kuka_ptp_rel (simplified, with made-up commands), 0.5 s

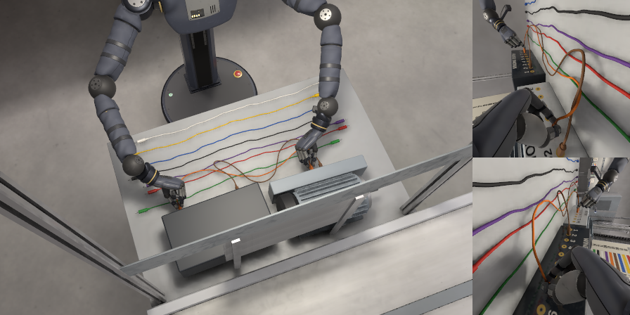R joints 67 43 -67 54 117 -45 -123, 746 -308 56, 76 -1 -65, -3 100 -5, 0, tips 17 37 125, 17 53 126, 7 45 63, -10 41 57, -22 41 52. L joints 91 32 -120 59 -12 22 43, 758 187 55, 76 0 -65, 5 100 5, 0, tips 17 -37 124, 16 -55 125, 7 -44 68, -10 -41 61, -22 -40 55. Torso joints 680. Base. Camera 1278 -254 1688, -36 11 -93, 33 94 -2

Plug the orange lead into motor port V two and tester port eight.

R: PTP_REL {A1 -0.09, A2 7.09, A3 -1.14, A4 12.81, A5 -2.99, A6 2.54, A7 8.17}
R: GRIP(8.8)
R: SET_thumb({thumb_x -2.5, thumb_y -25.9, thumb_z 6.6})
R: SET_index({index_x -4.5, index_y 29.1, index_z 7.4})
R: SET_middle({middle_x 0.0, middle_y -1.5, middle_z 8.2})
R: SET_ring({ring_x 0.5, ring_y -0.7, ring_z 7.2})
R: SET_little({little_x -0.5, little_y -0.9, little_z 6.7})
L: PTP_REL {A1 6.36, A2 4.68, A3 -4.27, A4 11.80, A5 -1.12, A6 -5.02, A7 3.44}
L: GRIP(7.9)
L: SET_thumb({thumb_x -0.5, thumb_y 12.2, thumb_z 1.6})
L: SET_index({index_x -1.6, index_y -12.1, index_z 1.6})
L: SET_middle({middle_x 0.0, middle_y 0.0, middle_z 2.7})
L: SET_ring({ring_x 0.3, ring_y 0.6, ring_z 4.4})
L: SET_little({little_x 0.2, little_y 1.5, little_z 4.3})
SET_base({forward 1.0, left 0.0, turn_left 0.04})
